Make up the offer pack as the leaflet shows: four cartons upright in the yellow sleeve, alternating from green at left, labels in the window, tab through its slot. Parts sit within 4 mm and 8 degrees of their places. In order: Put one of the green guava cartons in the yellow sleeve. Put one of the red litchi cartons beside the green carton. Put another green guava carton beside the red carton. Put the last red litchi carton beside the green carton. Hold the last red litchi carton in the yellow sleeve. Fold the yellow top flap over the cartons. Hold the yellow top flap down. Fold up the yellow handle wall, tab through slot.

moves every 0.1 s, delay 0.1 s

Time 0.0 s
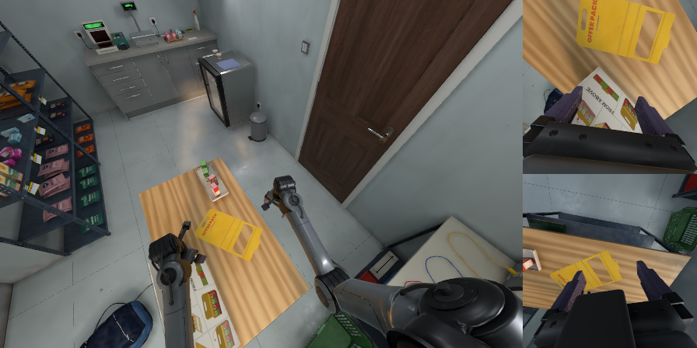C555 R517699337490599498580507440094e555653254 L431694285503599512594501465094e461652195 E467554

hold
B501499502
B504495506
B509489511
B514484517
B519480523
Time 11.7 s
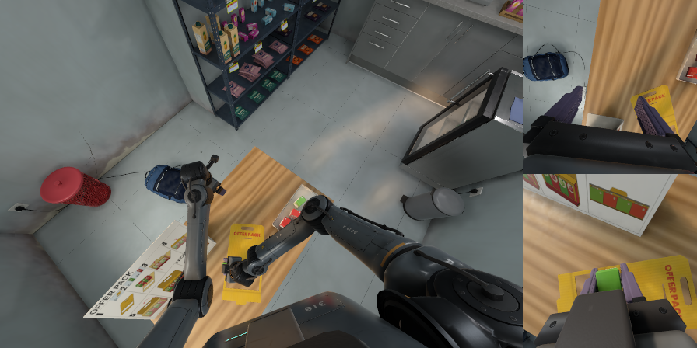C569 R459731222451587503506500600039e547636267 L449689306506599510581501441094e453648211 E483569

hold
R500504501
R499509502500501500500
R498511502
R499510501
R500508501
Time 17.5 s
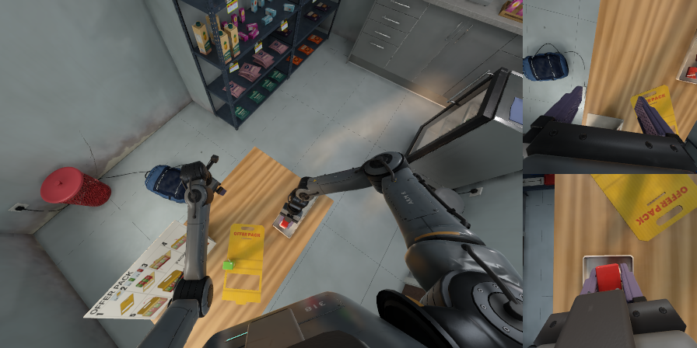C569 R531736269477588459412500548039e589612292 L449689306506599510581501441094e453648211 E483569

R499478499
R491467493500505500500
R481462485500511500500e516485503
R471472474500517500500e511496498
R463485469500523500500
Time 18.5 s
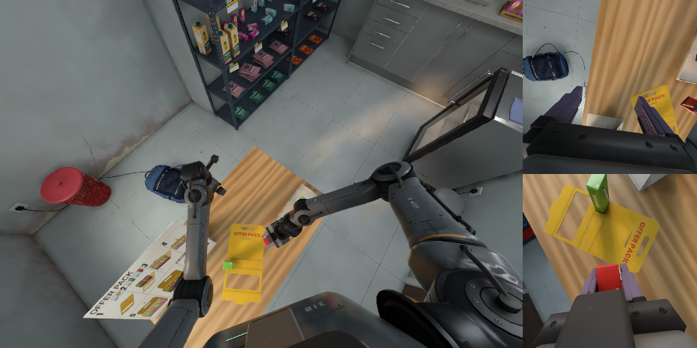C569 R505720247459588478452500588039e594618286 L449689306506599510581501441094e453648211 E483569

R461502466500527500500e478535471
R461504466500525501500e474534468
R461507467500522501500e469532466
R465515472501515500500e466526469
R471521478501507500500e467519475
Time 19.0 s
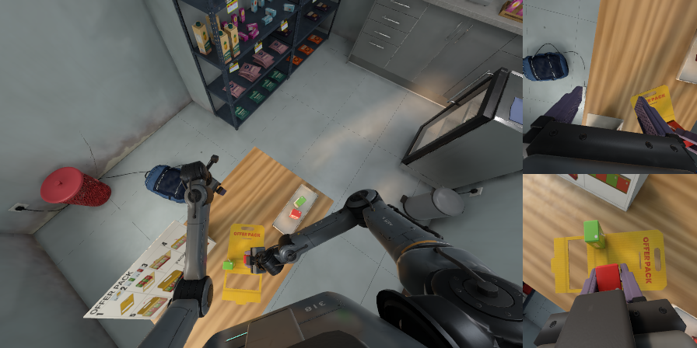C569 R483722228453588499499501600039e580636270 L449689306506599510581501441094e453648211 E483569

R481520488500502500500e477511484
R491515496
R497508500500500500500
hold
hold
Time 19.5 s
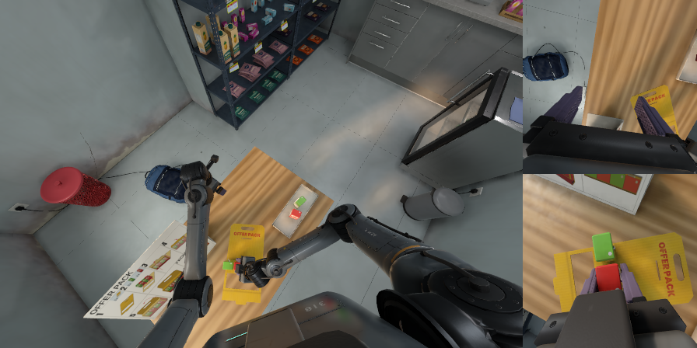C569 R474730222453588503506500600039e570642262 L449689306506599510581501441094e453648211 E483569

hold
hold
R498504500
R496509500
R495510499
R496509499
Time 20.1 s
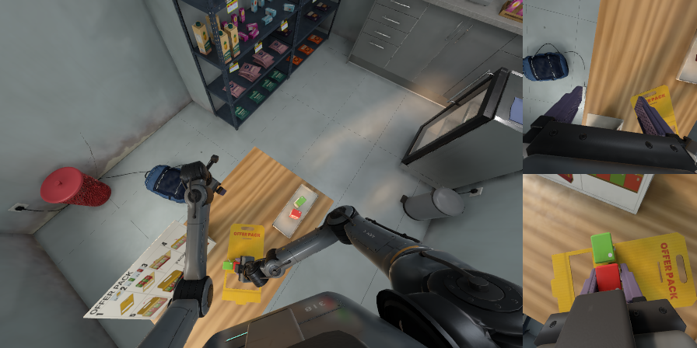C569 R472734221453588503506500600039e568643260 L449689306506599510581501441094e453648211 E483569

R498508500
R499506500500500500518
hold
hold
R500500501
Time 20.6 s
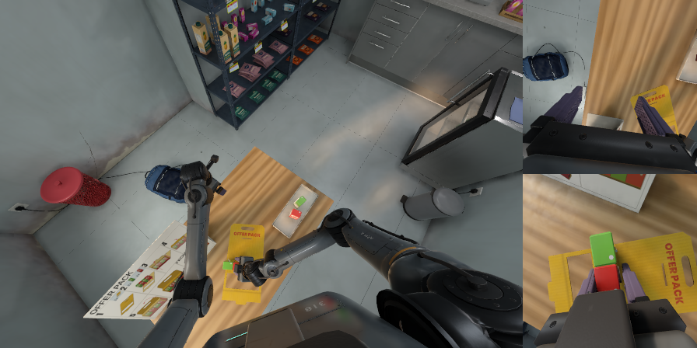C569 R472736221453588503506500600051e566644259 L449689306506599510581501441094e453648211 E483569

hold
hold
hold
R503490500
R506478499
R510465500e516492516
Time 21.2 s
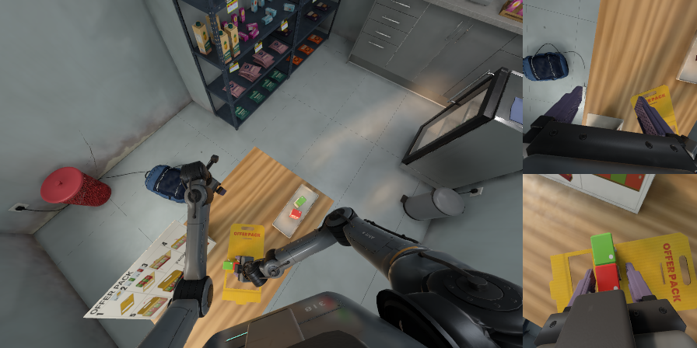C569 R472733221453588503506500600057e567643259 L449689306506599510581501441094e453648211 E483569

R514455502501500500500e520489519
R522457511505499499500e523486522
R530464521509497498500e522481526
R535477531513496496500e516476530
R537489538516494495500
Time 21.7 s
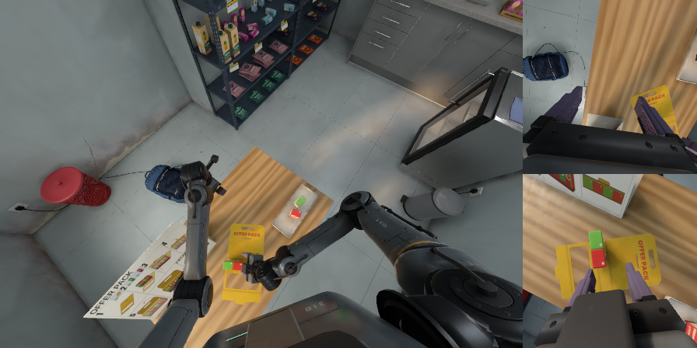C569 R484712228455589510503490599057e579636271 L449689306506599510581501441094e453648211 E483569

R538497541516493495500
R538501542514493495500
R538502541510492494500e526476516
R538501540508491494500e545482502
R539501539505491495500e554482494
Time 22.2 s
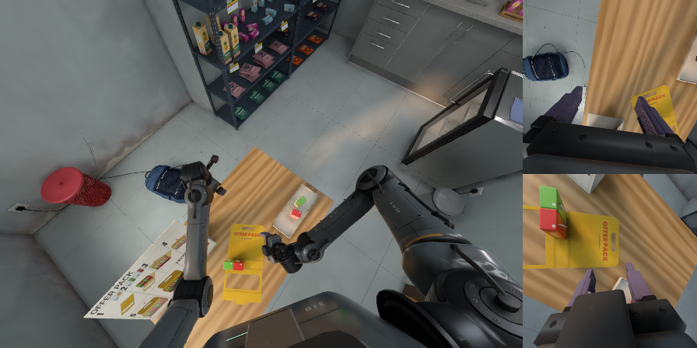C569 R505711251461588526487466593057e587621286 L449689306506599510581502441094e453648211 E483569

R538502539502490495500e548475497
R537501539500489496500e538468503
R536501538497489496500e531465505
R537502536494488497500e527464504
R537502536491488498500
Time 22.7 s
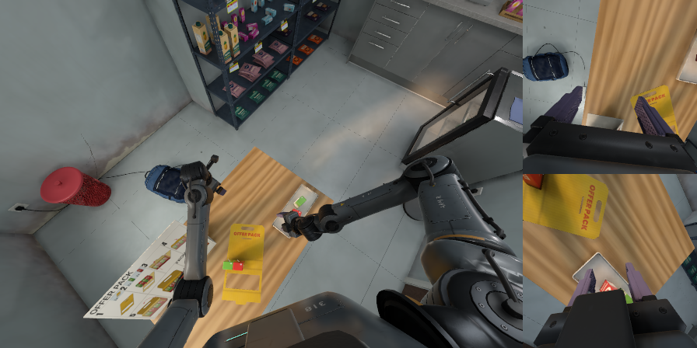C569 R526711272463591519465468588057e611606286 L449689306506599510581501441094e453648211 E483569

R537502535488487498500
R537502535486486499500
R537502534483486501500e505486502
R536503533482487502500
R532509530485489502500
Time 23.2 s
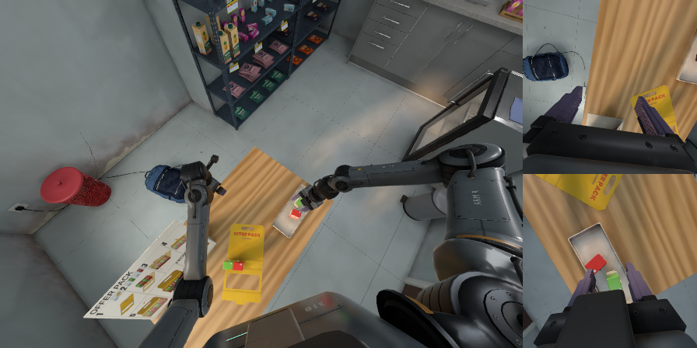C569 R547712292463592485443490581057e620591287 L449689306506599510581501441094e453648211 E483569

R524516525489493502500
R513519513494496501500
R504517503
R500509500
R499503500500500500500
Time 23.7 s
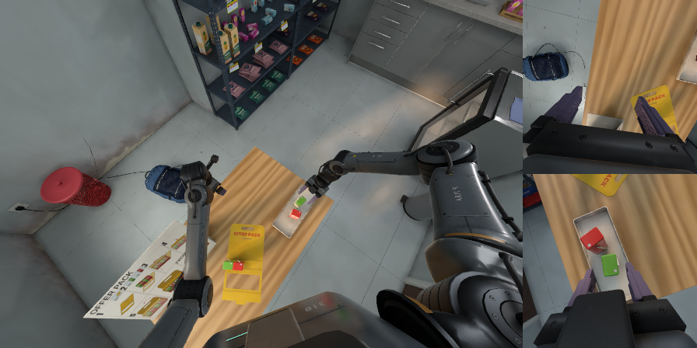C569 R556720300463588469435500576057e612595291 L449689306506599510581502441094e453648211 E483569

hold
hold
hold
hold
R497509498
R493519495500501500500
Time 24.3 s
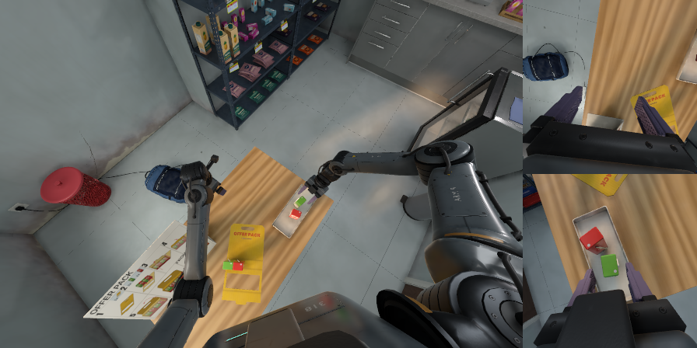C569 R556721301463588469435500576057e611596291 L449689306506599510581501441094e453648211 E483569

R491526493
R493529495500500500475
R495524496
R496516497
R499508499
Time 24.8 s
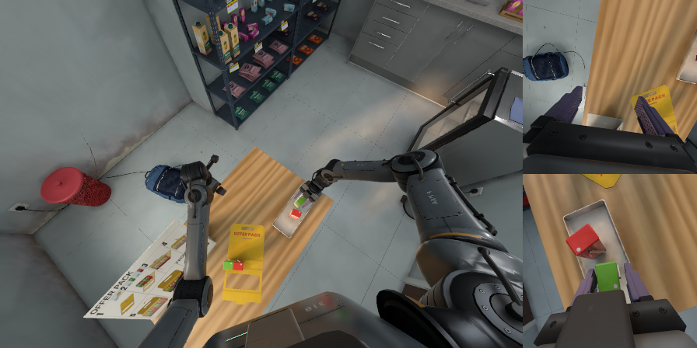C569 R552734298463587469435500576044e603606290 L449689306506599510581501441094e453648211 E483569

R500503500
hold
hold
R500492499500501499490
R500479499
R500462501500501500500e522471503
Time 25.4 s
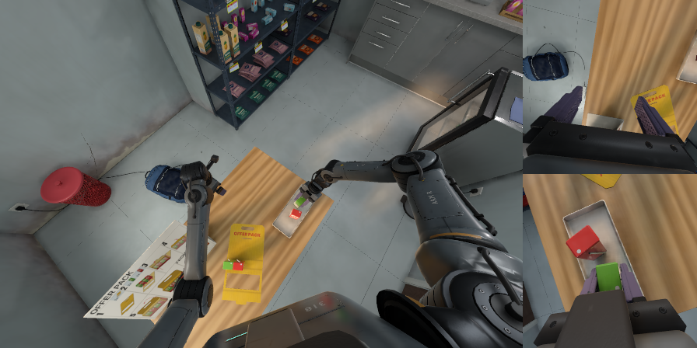C569 R552732297463588469436500577039e603606290 L449689306506599510581501441094e453648211 E483569

R500450501500503500500e528464501
R497447497500506500500
R491450490499508501500
R480464477499509501500
R471480466500510500500
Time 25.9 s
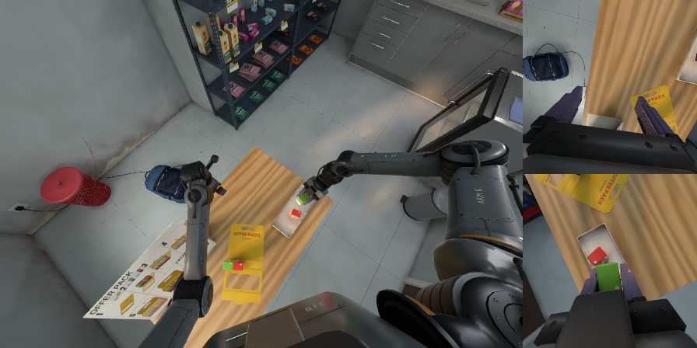C569 R549706294460588474444500583038e619590288 L449689306506599510581501441094e453648211 E483569

R466493460500511500500
R466501459499511501500e495513499
R465505459500511501500e490517501
R465506459500511500500e488522500
R466506458500511500500e485525500
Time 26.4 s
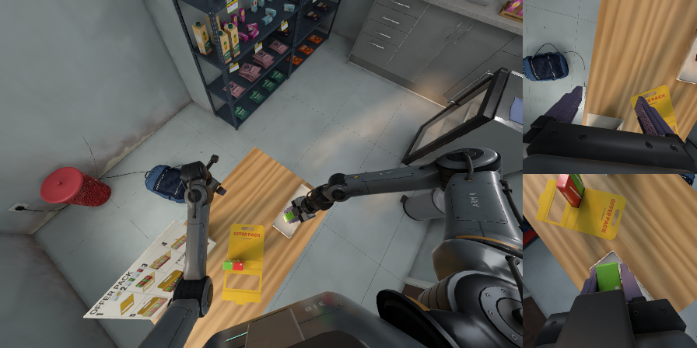C569 R530705272455588482463500593038e620594286 L449689306506599510581501441094e453648211 E483569

R466505459500511501500e482527499
R466505459500510501500
R466506459500510500500
R466506459500511500500
R466505459500511500500e471536489
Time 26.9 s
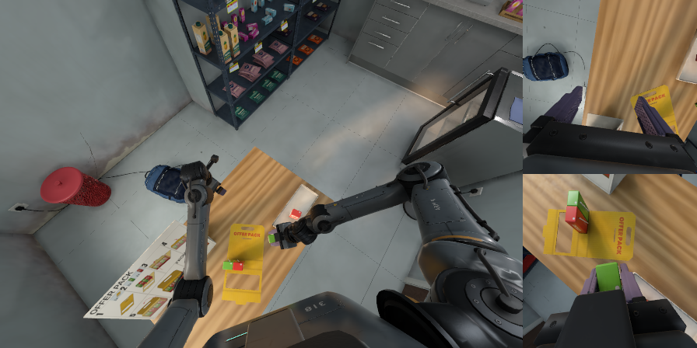C569 R511708249453588492483500599038e609610284 L449689306506599510581501441094e453648211 E483569

R467505459500511500500e468535486
R466507459500511501500e466536481
R467514461500509501500e464535477
R470522465500507500500e463532475
R475530476500504500500e468525477
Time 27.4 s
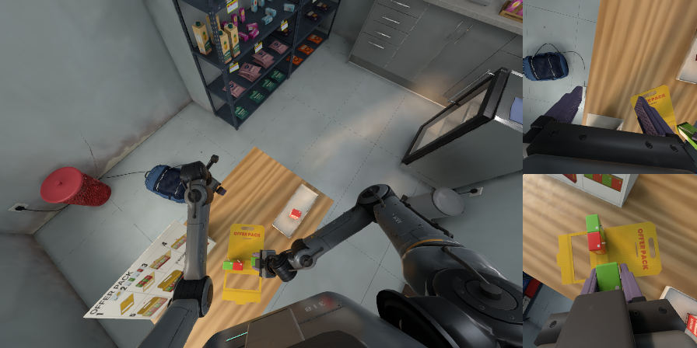C569 R492715226452588501503500600038e590631275 L449689306506599510581501441094e453648211 E483569

R482535486500502500500e474518480
R491530495e484511487
R496519499e492505493
R499509501
hold
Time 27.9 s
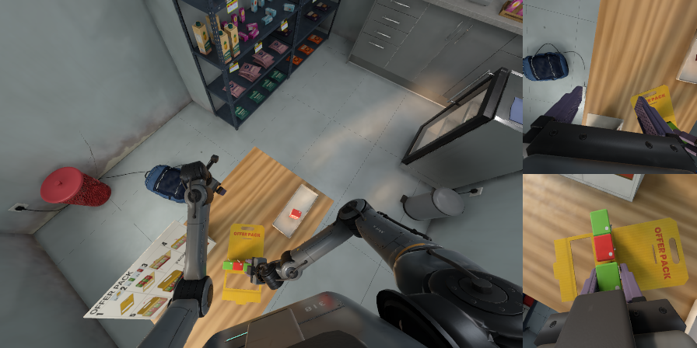C569 R485729221452588503506500600038e578640265 L449689306506599510581501441094e453648211 E483569

hold
hold
hold
R498504500
R497509500
R496511499
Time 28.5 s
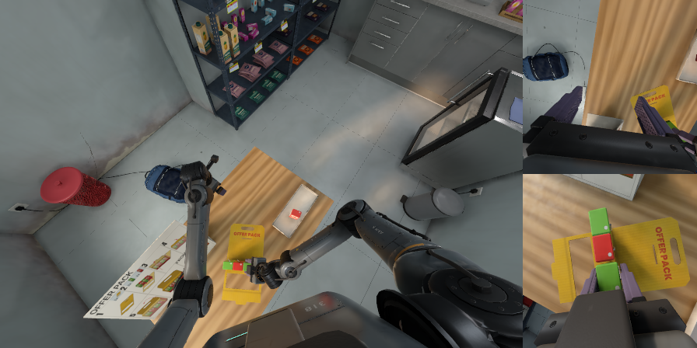C569 R485731221452588503506500600038e577640265 L449689306506599510581501441094e453648211 E483569

R496510500
R497508500
R499506501500500500518
hold
R499501500
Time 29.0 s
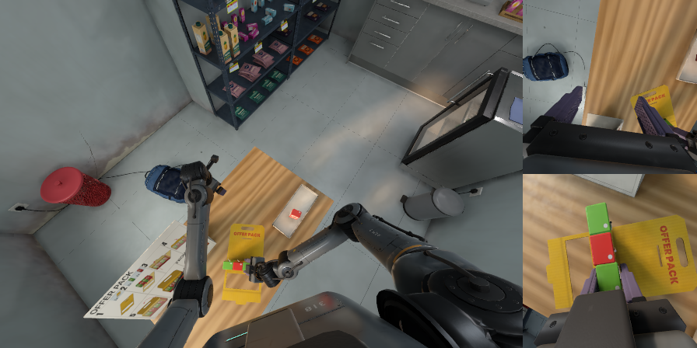C569 R483735221452588503506500600038e575642262 L449689306506599510581501441094e453648211 E483569

hold
hold
hold
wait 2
R503491500
R506479500
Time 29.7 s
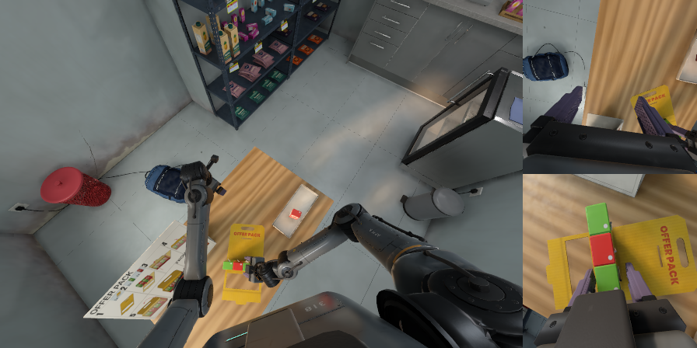C569 R483736221452588503506500600056e575642262 L449689306506599510581501441094e453648211 E483569

R510467501e514490515
R514458502501500500500e517487518
R521458509503502499500e521485518
R529465517505504498500e522483518
R534477528508506497500e519481518
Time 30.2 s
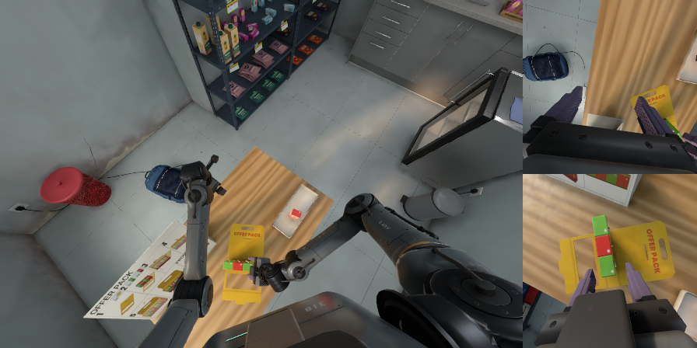C569 R490717222452588505507498600056e584636270 L449689306506599510581501441094e453648211 E483569

R537488535509508497500e522484512
R538496538508508498500e533488499
R538501538506508498500e544490488
R538502538504507499500e546486488
R538502538503506500500e540478496
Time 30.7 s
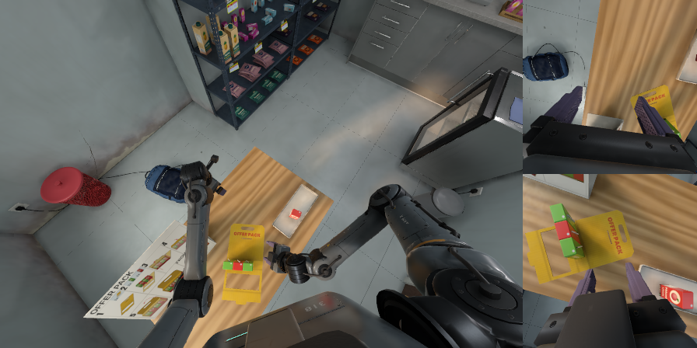C569 R512710243459588524521484596056e606626272 L449689306506599510581501441094e453648211 E483569

R538501538502506501500e536472501
R537501537499505501500e534468502
R537501536497505502500e533465502
R536501536495504503500
R536503535493503503500
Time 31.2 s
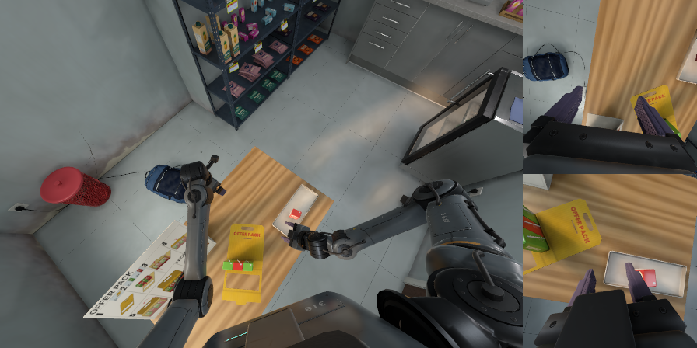C569 R531711262460587528531484594056e622611272 L449689306506599510581501441094e453648211 E483569

R535506534492503503500
R529512531492503502500
R521518527494502502500
R510519517
R502515506498500500500
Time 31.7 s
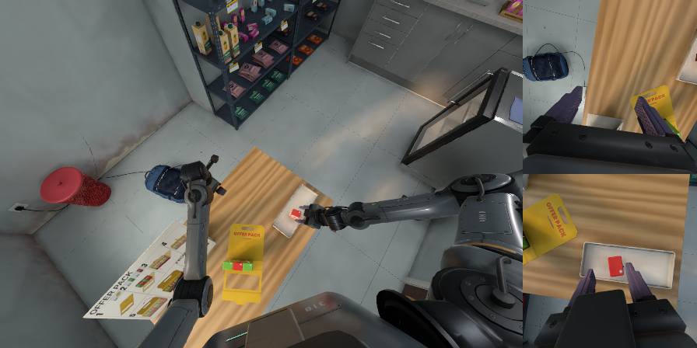C569 R548716280456588518536498593056e631599272 L449689306506599510581501441094e453648211 E483569

R499508501499500500500
hold
hold
hold
hold
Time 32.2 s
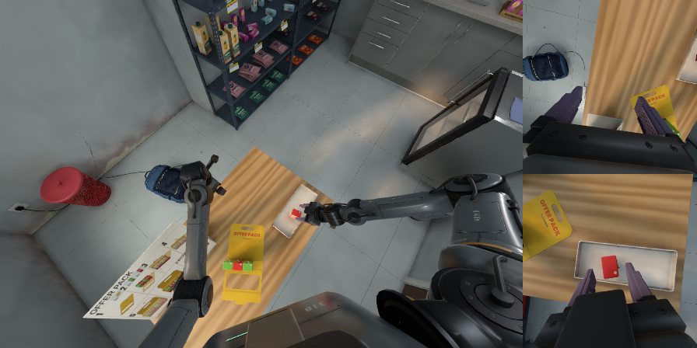C569 R548720281456588517536500593056e629601273 L449689306506599510581501441094e453648211 E483569

R498510501500501500500e492506505
R495521503500502500500
R492526504
R493528502500501500476
R495524502
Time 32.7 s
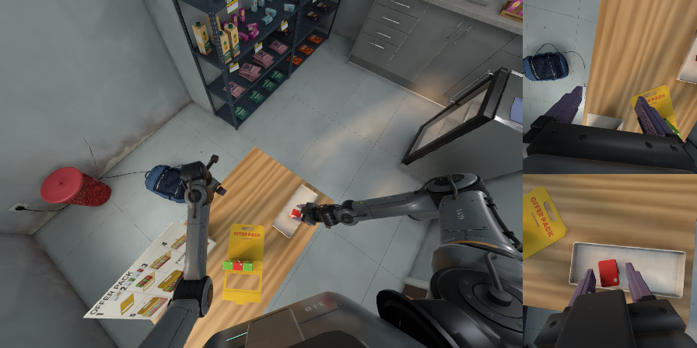C569 R546730283456588518538500593056e624606274 L449689306506599510581501441094e453648211 E483569

R496517502
R499508501
hold
hold
R501493500
